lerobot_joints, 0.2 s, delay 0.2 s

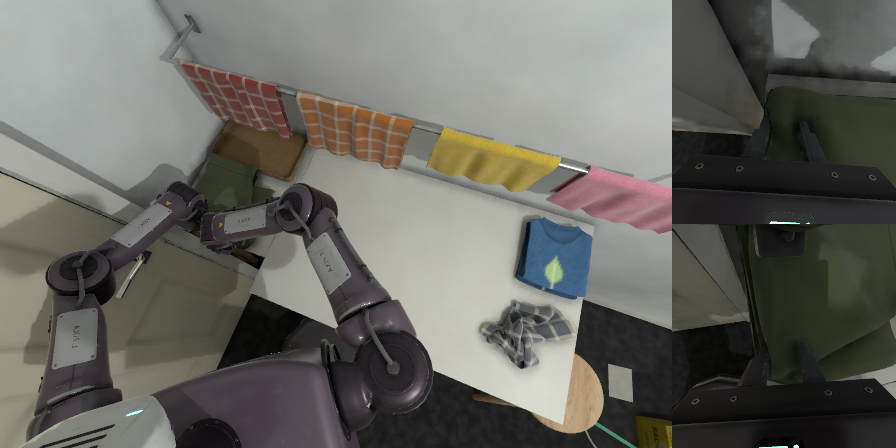R joints 81 -8 -120 65 -46 -18 116, 539 116 60, 40 14 -91, 71 -67 21, 34. L joints 80 13 -123 52 -60 -21 7, 649 253 61, 35 44 -83, 78 -63 -1, 34. Torso joints 821. Base. Camera 141 -205 988, 33 -1 -94, -28 -96 -9
{"right_j1.pos": 80.9, "right_j2.pos": -8.0, "right_j3.pos": -120.0, "right_j4.pos": 65.4, "right_j5.pos": -46.0, "right_j6.pos": -18.1, "right_j7.pos": 116.0, "right_grip.pos": 31, "left_j1.pos": 80.5, "left_j2.pos": 12.8, "left_j3.pos": -123.1, "left_j4.pos": 52.0, "left_j5.pos": -60.2, "left_j6.pos": -21.2, "left_j7.pos": 7.5, "left_grip.pos": 31, "t1.pos": 820.9, "forward.pos": 0.0, "left.pos": 0.0, "turn_left.pos": 0.0}

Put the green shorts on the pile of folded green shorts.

{"right_j1.pos": 84.1, "right_j2.pos": -6.7, "right_j3.pos": -119.7, "right_j4.pos": 70.0, "right_j5.pos": -47.5, "right_j6.pos": -17.9, "right_j7.pos": 118.8, "right_grip.pos": 31, "left_j1.pos": 82.9, "left_j2.pos": 14.1, "left_j3.pos": -122.2, "left_j4.pos": 56.2, "left_j5.pos": -62.8, "left_j6.pos": -21.8, "left_j7.pos": 9.2, "left_grip.pos": 31, "t1.pos": 819.8, "forward.pos": 0.0, "left.pos": 0.0, "turn_left.pos": 0.0}
